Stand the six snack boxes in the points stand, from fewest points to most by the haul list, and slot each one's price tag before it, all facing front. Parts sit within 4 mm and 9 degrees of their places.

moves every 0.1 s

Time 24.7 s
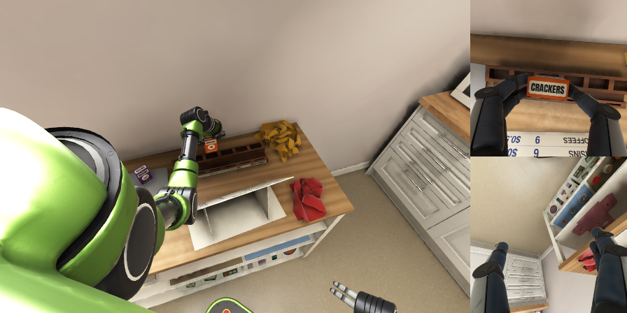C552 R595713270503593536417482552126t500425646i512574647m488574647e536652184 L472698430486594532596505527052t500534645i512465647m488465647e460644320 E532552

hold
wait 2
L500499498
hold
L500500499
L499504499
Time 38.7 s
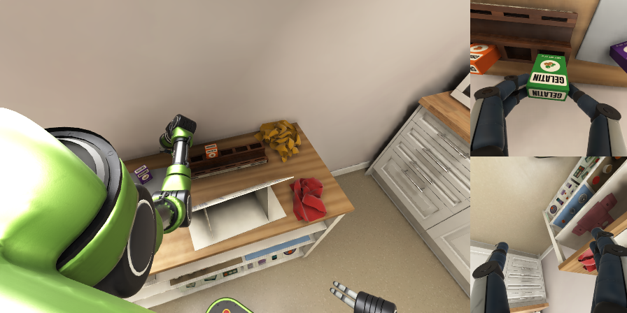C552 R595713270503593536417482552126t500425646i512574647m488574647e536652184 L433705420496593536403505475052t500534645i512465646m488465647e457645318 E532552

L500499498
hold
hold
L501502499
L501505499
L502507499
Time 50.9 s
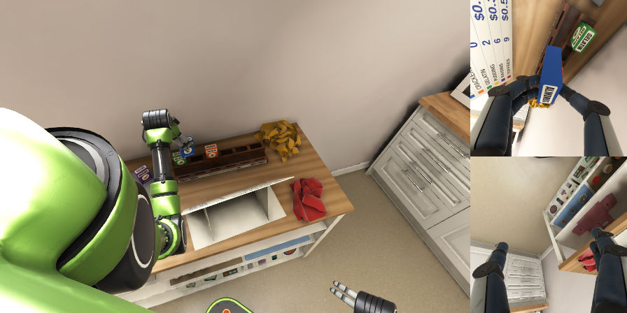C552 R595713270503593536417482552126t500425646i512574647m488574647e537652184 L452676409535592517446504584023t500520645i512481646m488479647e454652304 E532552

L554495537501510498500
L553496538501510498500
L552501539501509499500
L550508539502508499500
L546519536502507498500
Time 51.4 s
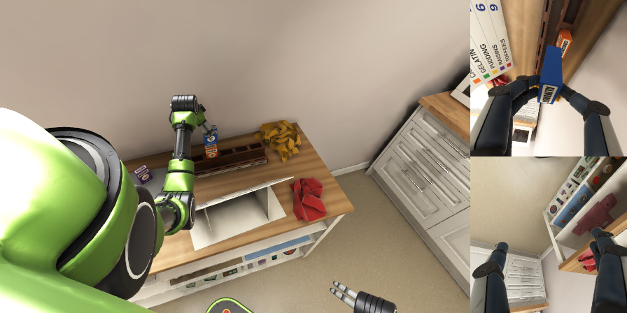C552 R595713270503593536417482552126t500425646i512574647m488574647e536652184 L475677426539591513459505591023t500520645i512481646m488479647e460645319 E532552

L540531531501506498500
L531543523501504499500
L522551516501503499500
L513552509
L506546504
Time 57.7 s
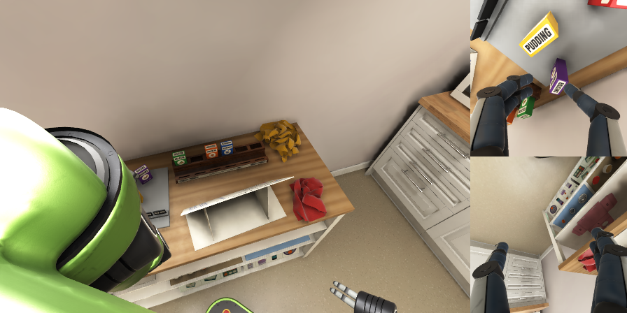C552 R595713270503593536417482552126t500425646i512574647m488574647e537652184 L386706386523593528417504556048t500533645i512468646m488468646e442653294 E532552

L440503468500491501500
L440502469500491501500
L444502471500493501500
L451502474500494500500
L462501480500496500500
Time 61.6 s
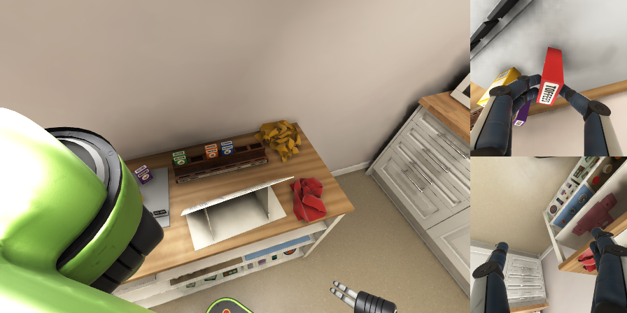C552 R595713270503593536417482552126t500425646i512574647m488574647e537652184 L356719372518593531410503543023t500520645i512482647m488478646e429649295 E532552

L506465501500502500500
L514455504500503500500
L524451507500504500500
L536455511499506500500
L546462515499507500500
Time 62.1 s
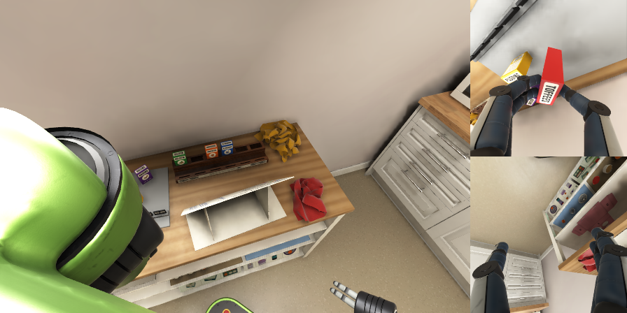C552 R595713270503593536417483552126t500425646i512574647m488574647e537652184 L364702375519594530412503547023t500520645i512482647m488478646e434652293 E532552

L554471519499508500500
L560479521499508499500
L563487522499509499500
L564492521500509499500
L565497521500509500500
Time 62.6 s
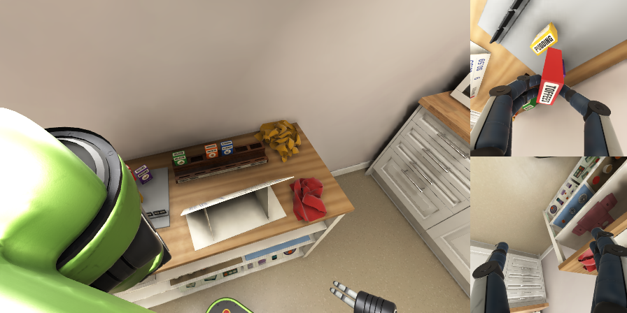C552 R595713270503593536417483552126t500425646i512574647m488574647e537652184 L389693384522594526418503558023t500520645i512482647m488478646e443654292 E532552

L565500521500510500500
L565501522500510499500
L564501522500510499500
L564501522500510499500
L565502522500511499500
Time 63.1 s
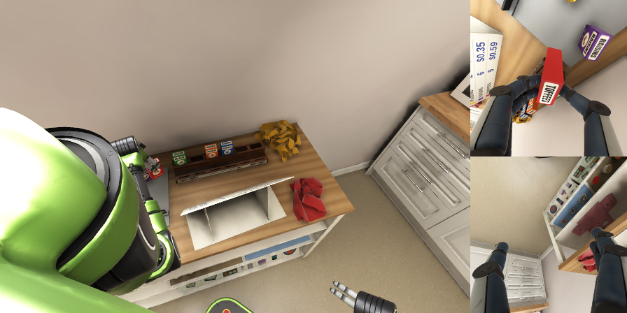C552 R595713270503593536417483552126t500425646i512574647m488574647e537652184 L417694393526594522428504569023t500520645i512482647m488478646e450655291 E532552

L565502521500511499500
L565501521500510499500
L564501521500510499500
L564501522500510499500
L564501522501510499500
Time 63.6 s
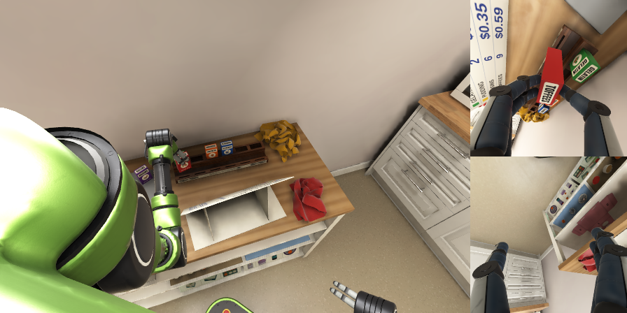C552 R595713270503593536417482552126t500425646i512574647m488574647e537652184 L446695403529594517440505579023t500520645i512482647m488478646e455654296 E532552

L564501522501510499500
L564501522501509499500
L564501521501509499500
L565501521500508498500
L564501521500508498500
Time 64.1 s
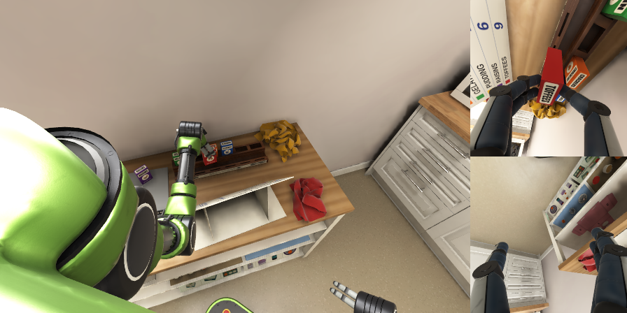C552 R595713270503593536417482552126t500425646i512574647m488574647e536652184 L474696413532594513451505587023t500520645i512482647m488478646e460652304 E532552

L564501522501507499500
L562501521501506499500
L556500518501505499500
L547500515501504499500
L534500510501503499500
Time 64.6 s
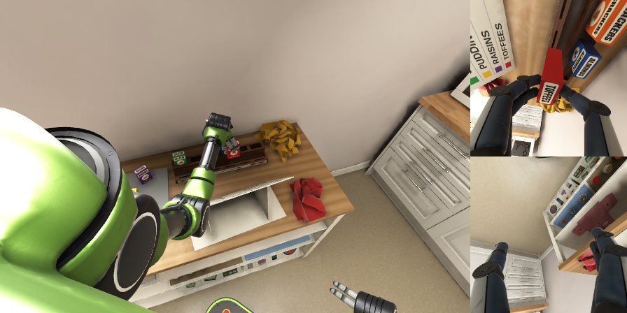C552 R595713270503593536417482552126t500425646i512574647m488574647e536652184 L500697421535593510459505591023t500520645i512482647m488478646e469646315 E532552

L522499506
L511499502
hold
hold
hold
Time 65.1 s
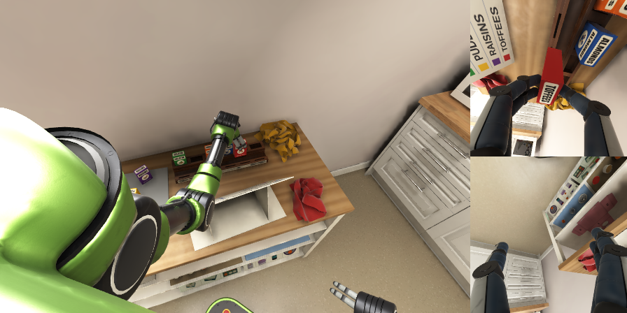C552 R595713270503593536417482552126t500425646i512574647m488574647e536652184 L506697423535593510461505592023t500520645i512482647m488478646e471644318 E532552

hold
hold
L499499499
L498499499
Lt500487496i500513495
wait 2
B501499500
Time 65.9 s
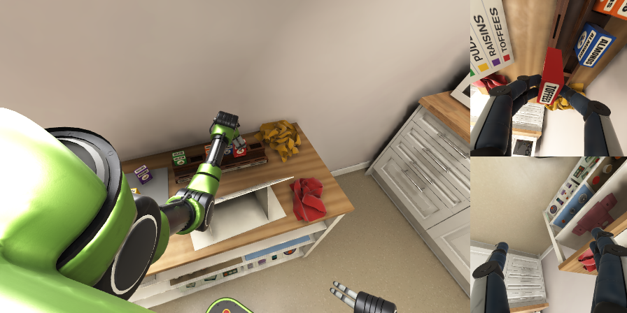C552 R595713270503593536417482552126t500425646i512574647m488574647e536652184 L505697423535593510461505592023t500520645i512482647m488479646e471644318 E532552

B507494500
B518484500
B529474500
B537468500
B539466500
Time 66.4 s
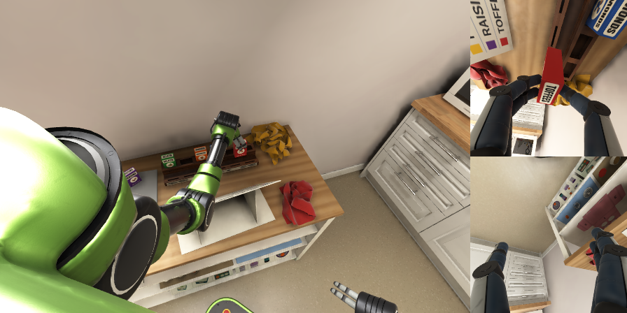C552 R596712270503593536417482552126t500425646i512574647m488574647e535652184 L507697424536593510461505592023t500520645i512482647m488479646e470644317 E532552

B536469500
B527476500
B514487500
hold
hold
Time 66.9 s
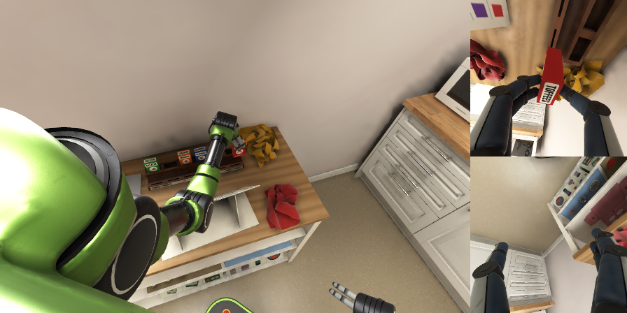C552 R593713269502593536417482552126t500425646i512574647m488574647e534652182 L503697423535593510461505592023t500520645i512482647m488479646e468645316 E532552

hold
hold
hold
hold
hold
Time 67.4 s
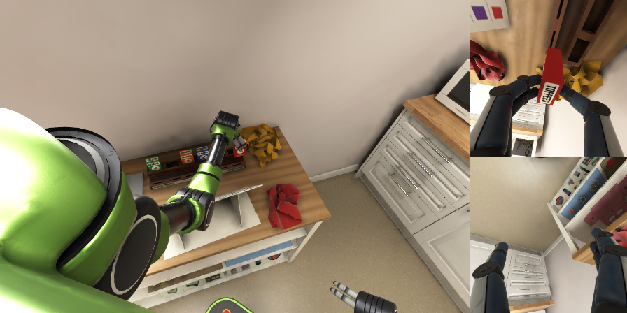C552 R595713270503593536417482552126t500425646i512574647m488574647e535652184 L505697423535593510461505592023t500520645i512482647m488479646e470644317 E532552

hold
hold
hold
hold
hold
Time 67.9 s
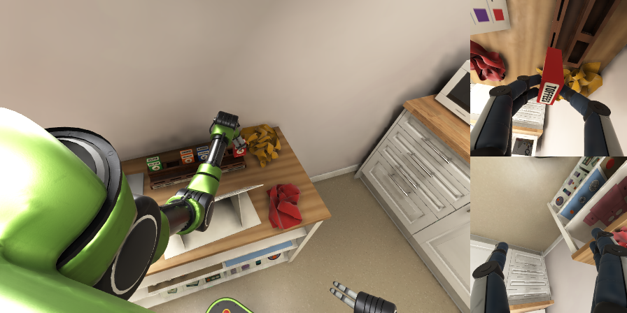C552 R595712270503593536417483552126t500425646i512574647m488574647e537652184 L506697424535593510461505592023t500520645i512482647m488479646e471644318 E532552

L500500503
L497501506
L493502512
L489503519
L486506526
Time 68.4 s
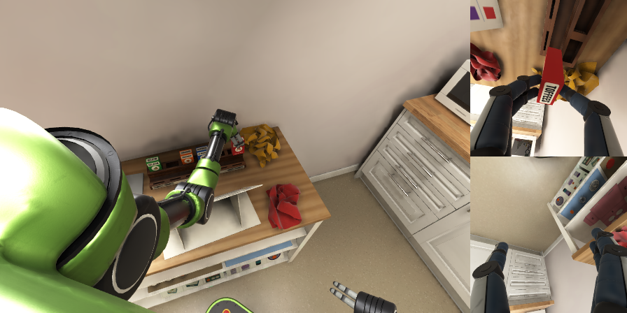C552 R595713270503593536417482552126t500425646i512574647m488574647e536652184 L503698429535593510461505592023t500520645i512482647m488479646e471642322 E532552

L485509530500501501500
L487512527
R500500499 L490513520
L494513511
L497510504
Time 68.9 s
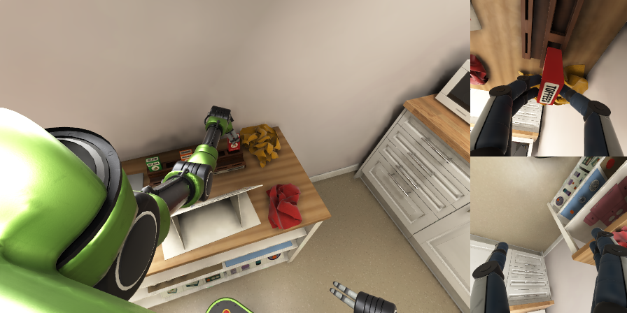C552 R595713270503593536417482552126t500425646i512574647m488574647e536652183 L498704438535593509462505592023t500520645i512482647m488479646e470633333 E532552

L499505499
L500501498
hold
hold
hold
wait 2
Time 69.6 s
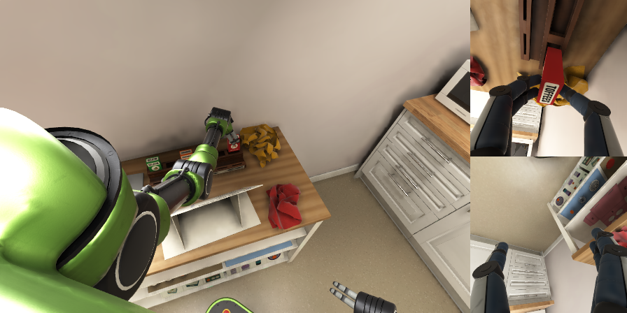C552 R595713270503593536417482552126t500425646i512574647m488574647e536652184 L498706439535593510462505592023t500520645i512482647m488479646e470633334 E532552

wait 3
L500500498
L499502498501499499500
L499504497502499499500
L499505497
L499507497501500499500
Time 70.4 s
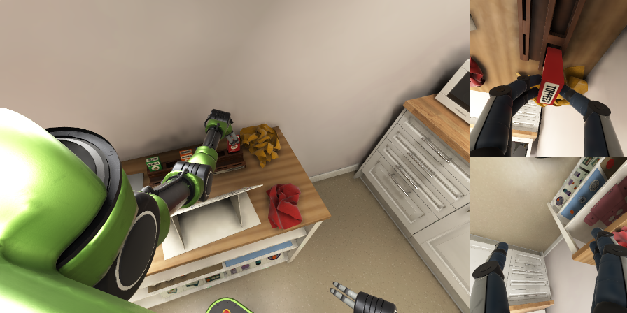C552 R595713270503593536417482552126t500425646i512574647m488574647e536652184 L498707438535593511461504592023t500520645i512482647m488479646e470634333 E532552

L499508498
L500509499
L500510499
L500511499
L500510498
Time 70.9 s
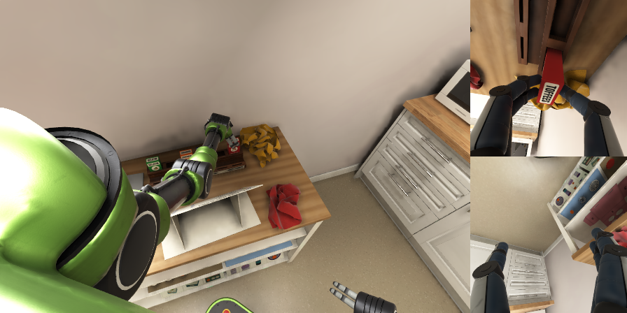C552 R595713270503593536417482552126t500425646i512574647m488574647e536652184 L498712438536593511461504592023t500520645i512482647m488479646e470632335 E532552

L500507498
L500505498
L500502499
hold
hold
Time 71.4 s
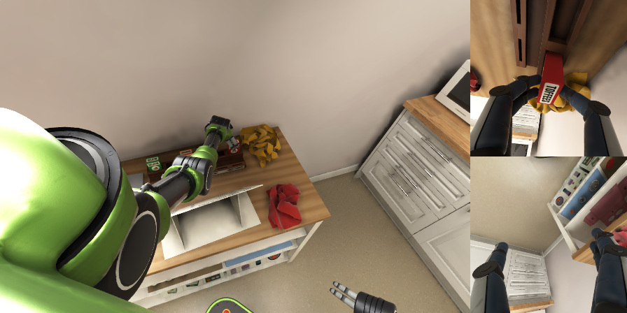C552 R595713270503593536417482552126t500425646i512574647m488574647e536652184 L498714438536593511461504592023t500520645i512482646m488479646e470630336 E532552

hold
Lt500493498i500506498m500505499
Lt500499500i500501500m500501500
Lt500502500i500499500m500499500
Lt500503500i500497500m500497500
Lt500504500i500496500m500496500
Lt500504500i500493500m500495500
Li500495500m500498500
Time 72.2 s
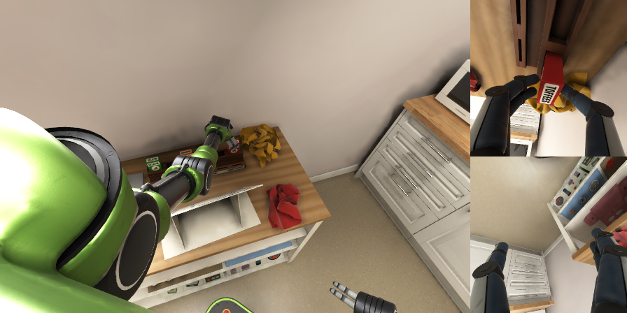C552 R595713270503593536417482552126t500425646i512574647m488574647e536652184 L498715438536593511461504592034t500526645i512476647m488473647e471630336 E532552

Lt500502500
hold
Lt500501500
L500496498
L500491499
L499484498
L498477497
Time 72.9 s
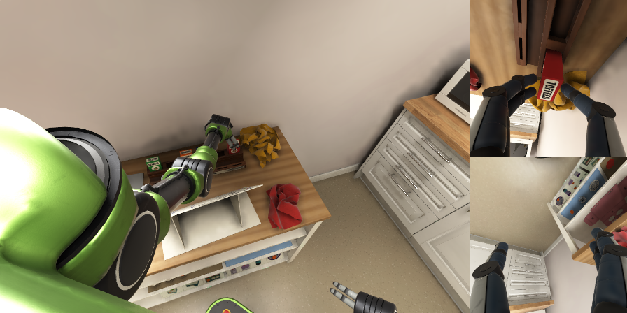C552 R595713270503593536417482552126t500425646i512574647m488574647e536652184 L498712438536593512461504592037t500527645i512474647m488473647e470632335 E532552

L490476494500499500500
L480479492500498500500
L465486487500496500500t500508500i500492500m500492500
L452491483500495500500
L443494480500494500500i500493500
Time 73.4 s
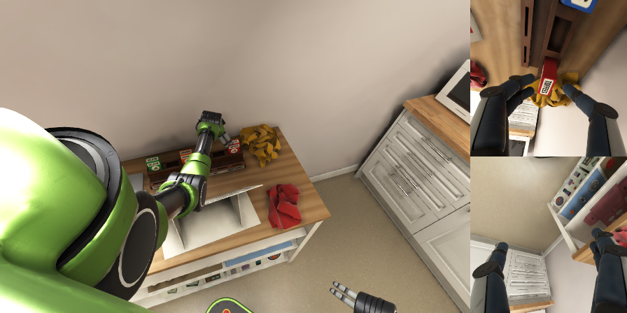C552 R595713270503593536417482552126t500425646i512574647m488574647e536652184 L487705435535593513457504590047t500533645i512469647m488468647e465639326 E532552

L439496478500493500500
L437497477500492501500
L437497477500491501500
L437497477500491501500
L437497477500490500500
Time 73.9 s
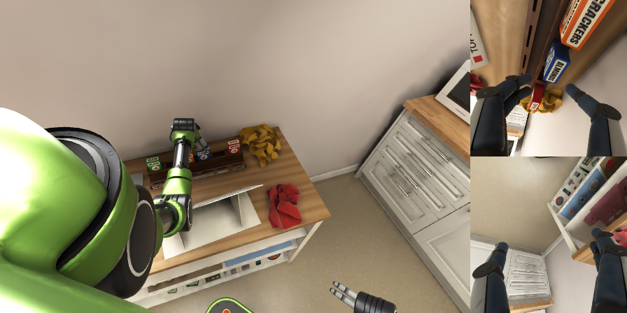C552 R595713270503593536417482552126t500425646i512574647m488574647e536652184 L460703426533593517447503584052t500535645i512466647m488466647e456647315 E532552

L436497477501490500500
L436498477501489500500
L436498477501489500500
L437497477500489500500
L437497477500489500500
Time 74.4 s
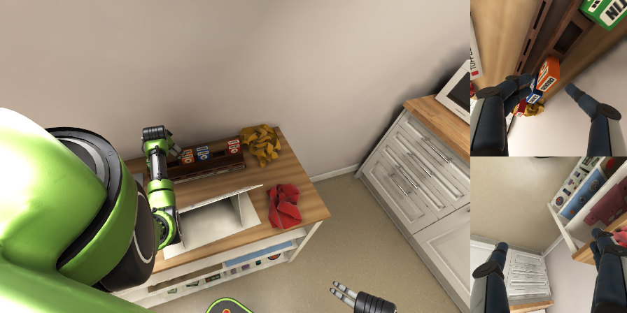C552 R595713270503593536417482552126t500425646i512574647m488574647e537652184 L432703417530592524434503575052t500535645i512466647m488466647e449650307 E532552

L437497477501489500500
L437497477501489500500
L437497477501489500500
L437497477501490500500
L436497476501490500500
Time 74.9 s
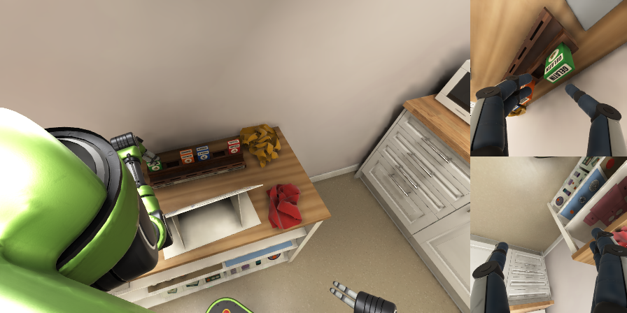C552 R595713270503593536417482552126t500425646i512574647m488574647e537652184 L404702408527592529422502563052t500535645i512466647m488466647e443650303 E532552

L436497476501490499500
L436497477501491499500
L437499477501492499500
L438501477501493500500
L443506479501493500500
